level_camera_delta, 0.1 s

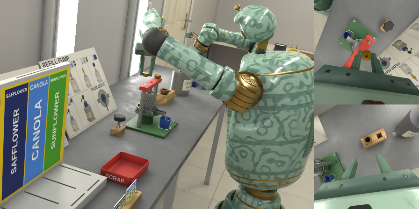R 202 426 1875, -36 91 22, 51 0 86, 56. L 16 398 1564, 0 100 -1, -99 0 -11, 27. Base. Camera 639, 5 32 95, 99 -15 0

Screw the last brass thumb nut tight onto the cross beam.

R500500500 L500501494500495500492 B500500500
